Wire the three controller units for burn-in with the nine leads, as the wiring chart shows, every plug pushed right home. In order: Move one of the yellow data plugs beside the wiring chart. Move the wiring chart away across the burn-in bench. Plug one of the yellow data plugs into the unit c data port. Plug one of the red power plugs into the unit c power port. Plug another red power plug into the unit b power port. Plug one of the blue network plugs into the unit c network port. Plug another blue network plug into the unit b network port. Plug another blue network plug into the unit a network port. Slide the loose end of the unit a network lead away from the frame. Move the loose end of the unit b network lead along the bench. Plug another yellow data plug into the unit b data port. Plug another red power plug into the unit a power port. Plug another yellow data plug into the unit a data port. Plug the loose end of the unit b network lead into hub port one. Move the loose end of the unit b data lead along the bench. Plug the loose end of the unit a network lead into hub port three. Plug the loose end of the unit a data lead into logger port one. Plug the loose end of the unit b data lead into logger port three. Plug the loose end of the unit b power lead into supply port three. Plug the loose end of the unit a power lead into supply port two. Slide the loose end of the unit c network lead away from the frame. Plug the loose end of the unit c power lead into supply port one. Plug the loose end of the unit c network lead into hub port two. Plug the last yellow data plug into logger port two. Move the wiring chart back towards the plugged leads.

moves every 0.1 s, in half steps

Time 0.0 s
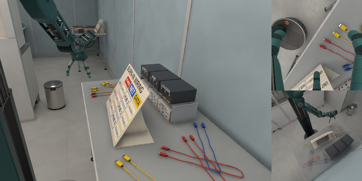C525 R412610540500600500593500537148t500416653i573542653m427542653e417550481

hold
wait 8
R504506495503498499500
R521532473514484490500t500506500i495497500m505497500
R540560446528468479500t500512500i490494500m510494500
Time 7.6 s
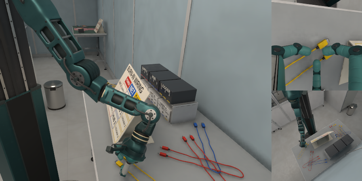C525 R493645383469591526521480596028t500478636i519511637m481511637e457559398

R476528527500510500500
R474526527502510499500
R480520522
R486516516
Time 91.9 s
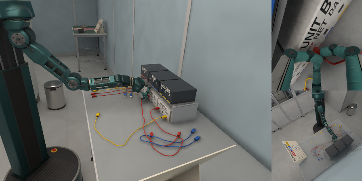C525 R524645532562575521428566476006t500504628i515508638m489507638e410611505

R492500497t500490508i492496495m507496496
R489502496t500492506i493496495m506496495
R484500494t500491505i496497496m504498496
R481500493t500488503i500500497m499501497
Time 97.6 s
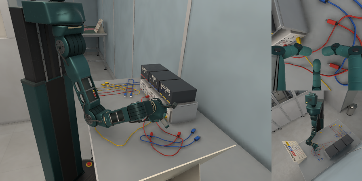C525 R538632439545578543456561434026t500479637i518511636m482511636e456626437

R601508450494502487500
R619530488500500500500
R618540516505500511500
R605540532508500516500
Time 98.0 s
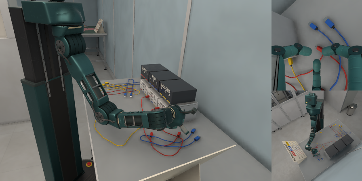C525 R561636434546578543457562434026t500479637i518511636m482511636e471616431

R590536531509500518500
R574530528508500516500
R543518517504500509500
hold
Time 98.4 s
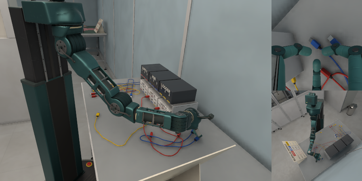C525 R575642439537580548451560437026t500479637i518511636m482511636e486604429

hold
hold
hold
R507516510
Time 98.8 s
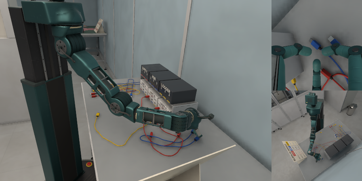C525 R575642440537580547451560437026t500479637i518511636m482511636e486604430

R513530520500498500500
R517532525
R516524521
R511522517
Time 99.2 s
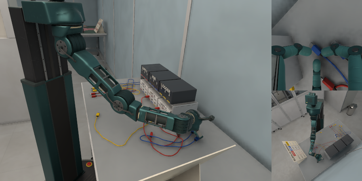C525 R578647443537580547452560437025t500479637i517510635m482511636e489602431

R507524514
R503524512i502501502
Ri503502503
Ri504503504
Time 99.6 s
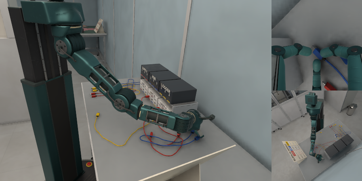C525 R580648445538580546452560436023t500479636i516509634m482511636e490601432

Ri505503504
hold
Ri506503504
hold
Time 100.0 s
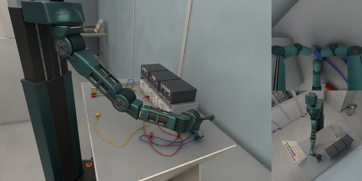C525 R580648445538580547452560436024t500479636i516509636m482511636e490601432

Ri506504504
hold
R496514501502500503500i507504504
R497514502497500509500
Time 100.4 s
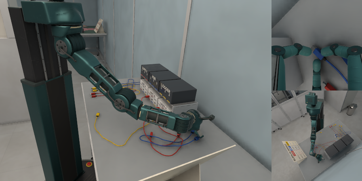C525 R580648445538580546452560436024t500479636i517510637m482511636e490601432

R499514503488500515500i507504503
R499512503482500519500
R501512502482502519500
R501512502485502517500
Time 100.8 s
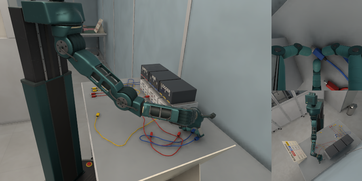C525 R580649446529589536447546429026t500479636i519511637m482511636e492599435

R500512500489500512500
R497512499494500509500
hold
Ri503502501
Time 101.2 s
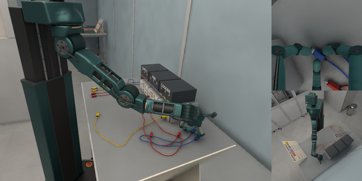C525 R580650446524592530445539426027t500479636i520512638m482511636e494598436

Rt500502500i500500501m501499500
Rt500505500i495497499m504498500
hold
Rt500504500i495497499m504498500
Rt500504500i496497500m504498500
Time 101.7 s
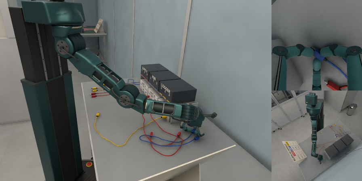C525 R580650446524592530445539426017t500483636i515509636m485509636e494598436

R496506498i501500500m501500500
Rt500504500
Rt500502497i495497496m505497496
Rt500506495i489494493m510494493
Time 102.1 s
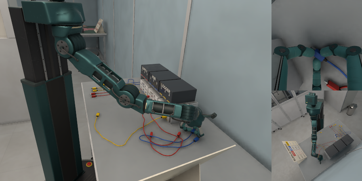C525 R580650446524592531444539427016t500486637i515509636m485508637e494597436

Rt500509492i484491489m515491489
hold
hold
R496498501500506500500
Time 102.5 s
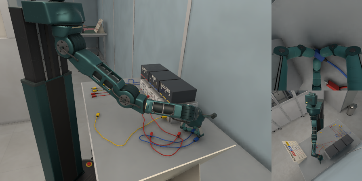C525 R580650446524592531444539427016t500486636i515509636m485508636e494597436

R493494507500512500500
R490494514500520500500
R488498518501522502500
R490504514501518502500t500505497i484491488m516492488
